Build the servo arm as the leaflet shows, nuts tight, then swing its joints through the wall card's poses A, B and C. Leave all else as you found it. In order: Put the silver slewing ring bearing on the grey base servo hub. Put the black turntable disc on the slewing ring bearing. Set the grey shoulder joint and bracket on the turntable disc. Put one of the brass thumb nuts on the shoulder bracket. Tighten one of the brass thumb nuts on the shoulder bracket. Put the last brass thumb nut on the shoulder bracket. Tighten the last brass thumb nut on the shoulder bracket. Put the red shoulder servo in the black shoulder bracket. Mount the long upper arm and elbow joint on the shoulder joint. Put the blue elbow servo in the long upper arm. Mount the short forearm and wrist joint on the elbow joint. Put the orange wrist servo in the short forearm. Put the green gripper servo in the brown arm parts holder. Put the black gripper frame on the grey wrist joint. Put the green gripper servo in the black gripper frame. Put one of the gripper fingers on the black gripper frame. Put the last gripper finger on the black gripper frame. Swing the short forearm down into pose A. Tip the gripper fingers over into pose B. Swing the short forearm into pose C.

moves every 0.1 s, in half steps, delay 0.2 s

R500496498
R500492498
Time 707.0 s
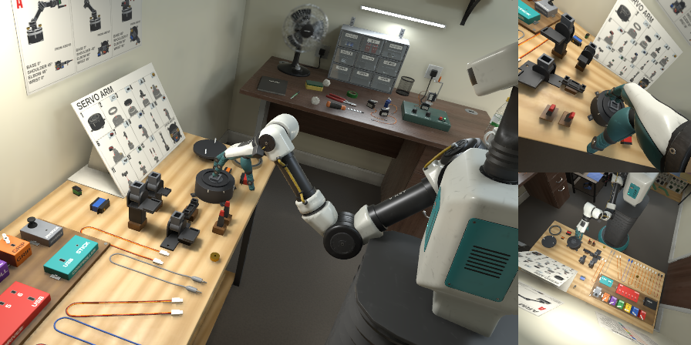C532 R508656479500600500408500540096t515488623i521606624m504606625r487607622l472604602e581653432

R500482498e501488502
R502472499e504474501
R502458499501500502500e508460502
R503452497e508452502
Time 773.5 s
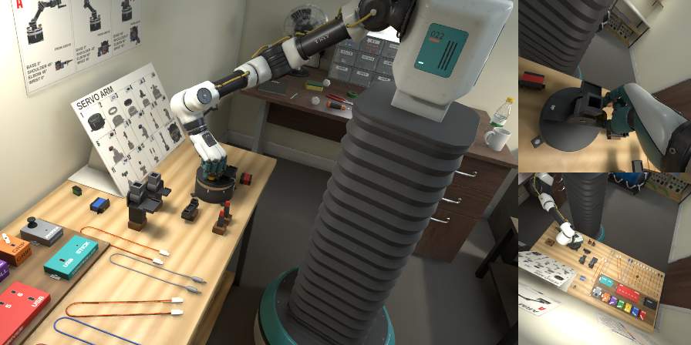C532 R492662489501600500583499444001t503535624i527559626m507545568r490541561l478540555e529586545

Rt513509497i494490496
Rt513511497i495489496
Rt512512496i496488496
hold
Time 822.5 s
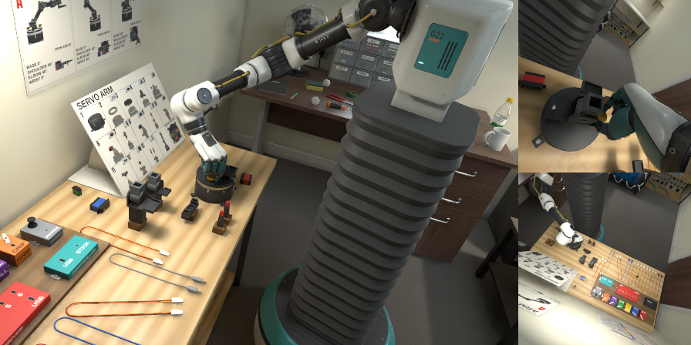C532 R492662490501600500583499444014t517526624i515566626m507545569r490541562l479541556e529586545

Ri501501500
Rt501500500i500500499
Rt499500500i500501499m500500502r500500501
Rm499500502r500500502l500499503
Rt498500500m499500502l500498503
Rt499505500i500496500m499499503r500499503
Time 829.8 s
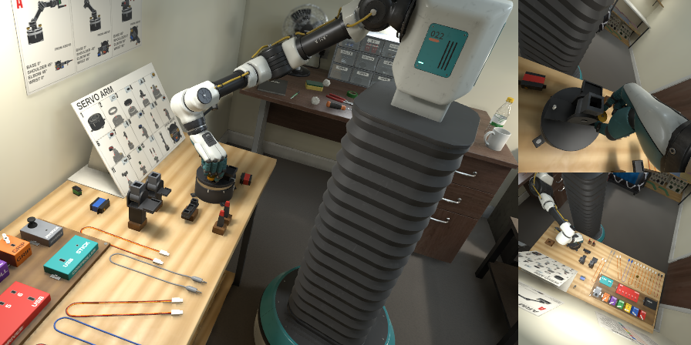C532 R492662490501600500583499444016t514526625i517568626m506545569r490541562l479541556e529586545

Rt490508499i509492499
Rt499510499i501491498
Rt507512499i495488497
Rt510512499i493487497
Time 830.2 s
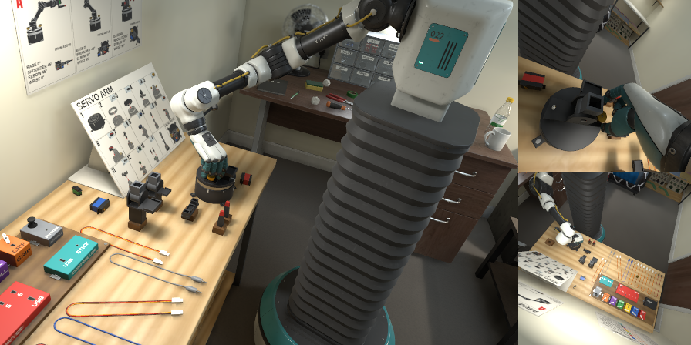C532 R492662489500600499583499444006t500533624i531562626m506545569r490541562l479541556e529586545

Rt511507500i495491498
Rt511507499i495492497
Rt512507498i495492496
Ri494492496
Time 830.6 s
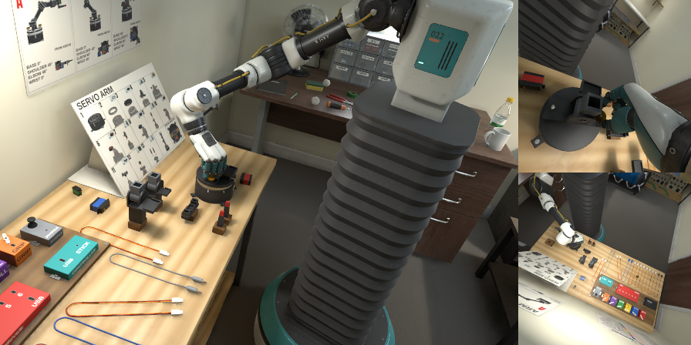C532 R492662489500600499583499444001t503536625i528558626m506545569r490541562l479541556e529586545

Rt513508497i494491496
Rt513509497i493491496
Rt513511496
Rt512512496i496489496
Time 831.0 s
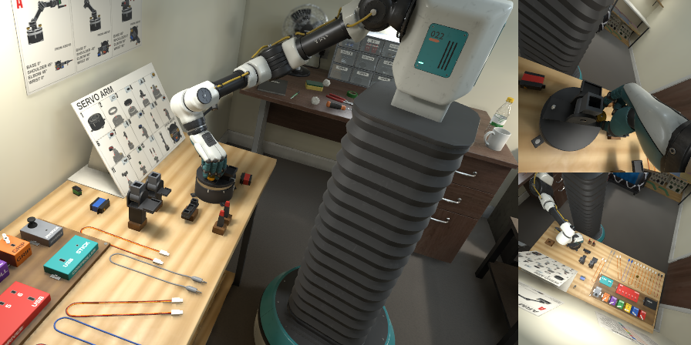C532 R492662490501600500583499444006t506533624i523561625m506545569r490541562l479541556e529586545

Rt510513496
Rt505499500i498502500
Rt503496500i498505500
Rt501496500i499505500
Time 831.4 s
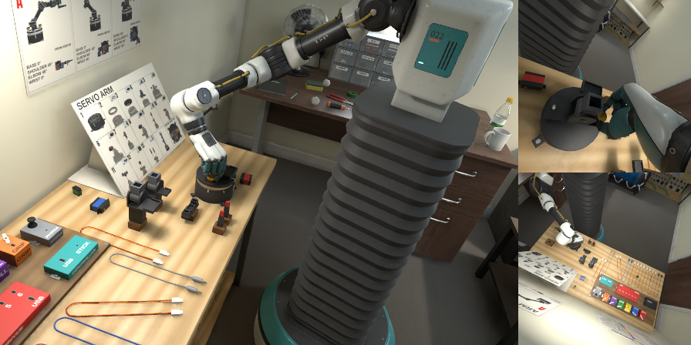C532 R492662490501600500583499444009t514530624i516564625m506545569r490541562l479541556e529586545

Rt495497500i504503500
Rt489501500i511499500
Rt485505500i514494500
Rt487507500i512492500
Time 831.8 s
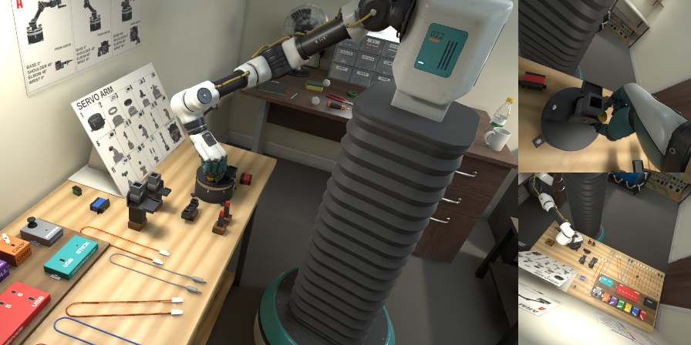C532 R492662490501600500583499444016t513526624i518569625m506545569r490541562l479541556e529586545

Rt495509500i504492500
Rt504511499i497489498
Rt510513498i493486496
Rt511508499i494490497
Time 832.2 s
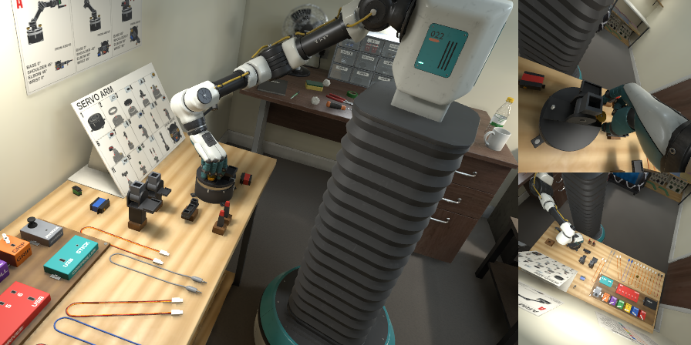C532 R492662489501600500583499444002t501536624i529559626m506545569r490541562l479541556e529586545

Rt511507499
Rt511507499i495492497
Rt512507498i495492496
Rt513508498i494491496
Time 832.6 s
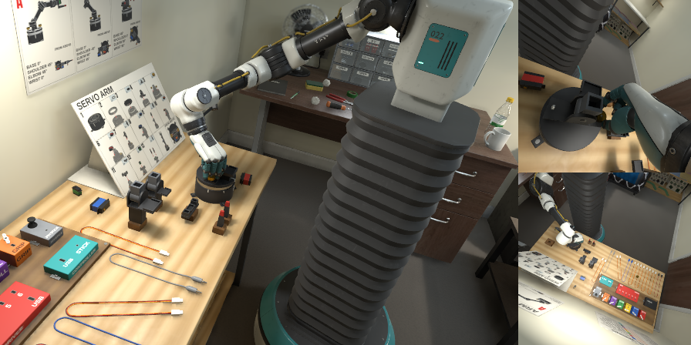C532 R492662489501600500583499444002t503536624i526559626m506545569r490541562l479541556e529586545

Rt513509497i494491496
Rt513510497i494490496
Rt513512496
Ri497488496
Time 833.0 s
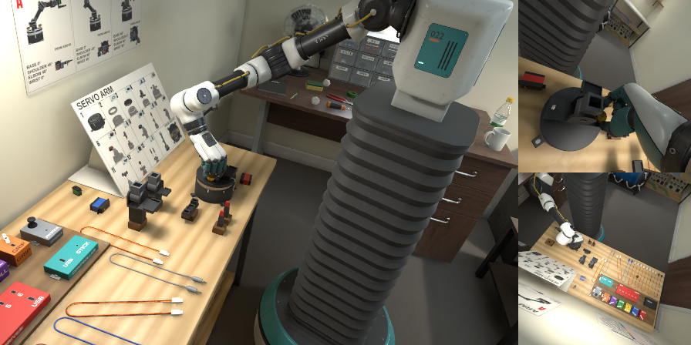C532 R492662490501600500583499444007t507532624i521562626m506545569r490541562l479541556e529586545

Rt506500500i498501500
Rt504497500i499503500
Rt502496500i499505500
Rt498497500i502503500
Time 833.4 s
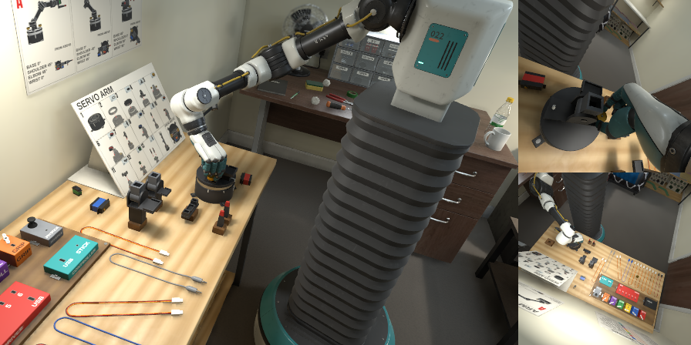C532 R492662490501600500583499444010t516529625i515565626m506545569r490541562l479541556e529586545

Rt491499500i508501500
Rt485504500i513496500
Rt485507500i513493500
Rt492508499i508492499
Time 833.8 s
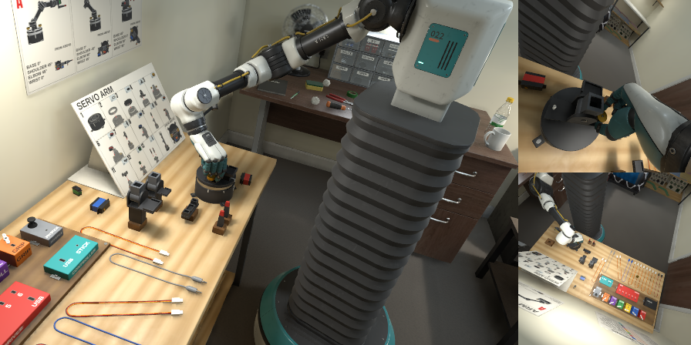C532 R492662490501600500583499444015t511526625i521568626m506545569r490541562l479541556e529586545

Rt502510499i500491498
Rt509512499i495487497
Rt510512498i493487496
Rt511507499i495491497
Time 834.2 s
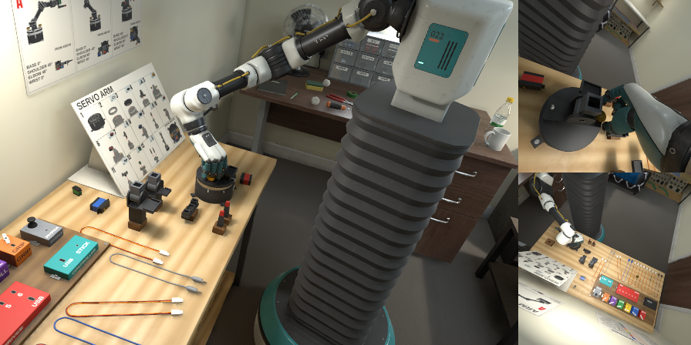C532 R492662489500600500583499444001t502536624i529558625m506545569r490541562l479541556e529586545

Ri495492497
Rt511507499i494492497
Rt512508498i493492497
Rt513508497
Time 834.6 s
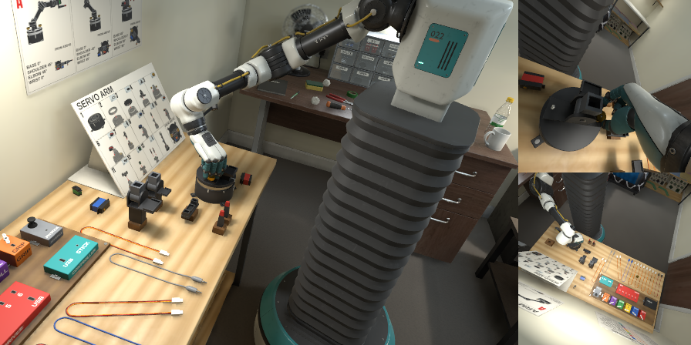C532 R492662489501600500583499444001t503535624i527559625m506545569r490541562l479541556e529586545

Rt514510497i495490496
Rt513511496i495490496
Rt512513496i496489496
hold
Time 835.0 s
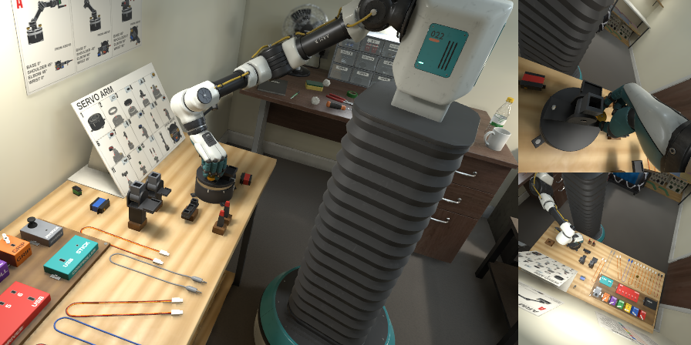C532 R492662490501600500583499444007t509531624i520562626m506545569r490541562l479541556e529586545

Rt504498500i498502500
Rt503495500i499505500
Rt500496500
Rt494498500i506502500
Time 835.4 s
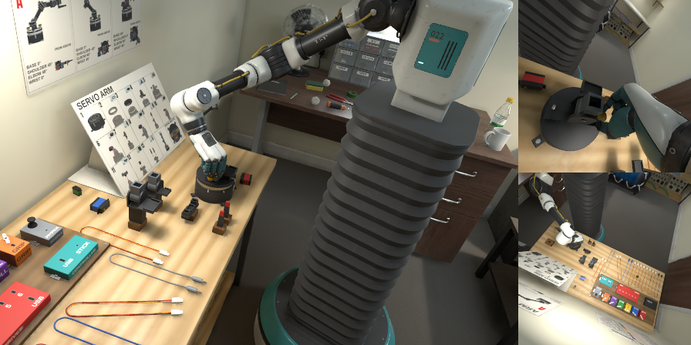C532 R492662490501600500583499444011t516529625i515565626m506545569r490541562l479541556e529586545

Rt487502500i511498500
Rt484506500i514494500
Rt489508500i510493500
Rt498509499i503492499
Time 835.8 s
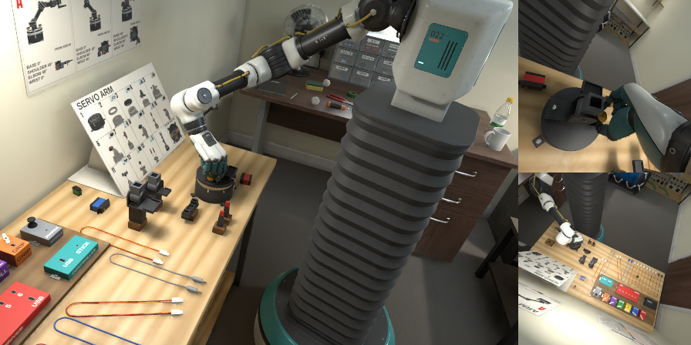C532 R492662490501600500583499444012t504528625i526566626m506545569r490541562l479541556e529586545

Rt506512499i496489498
Rt510512498i493486496
Rt511508499i495491497
Rt511507499
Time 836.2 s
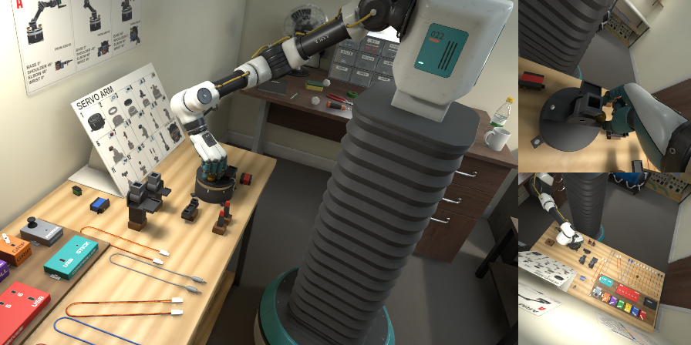C532 R492662489500600500583499444001t502536624i528559625m506545569r490541562l479541556e529586545

Rt511507499i495492497
Rt512507498i494492496
Rt513508497i494491496
Rt513509497i494491496
